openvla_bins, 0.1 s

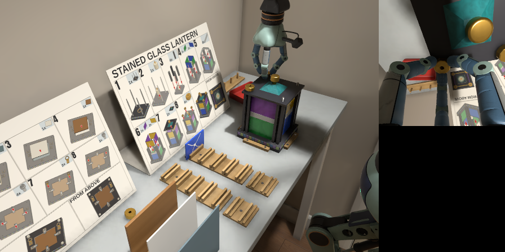R 230 -163 966, 4 81 59, -99 12 -11, 21, tips 0 -18 146, 16 9 146, -16 10 146. Base. Camera 1396, -3 -81 -58

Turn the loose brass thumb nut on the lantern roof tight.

128 128 128 129 165 154 10 128 128 128 128 128 128 128 128 128 128 128 128
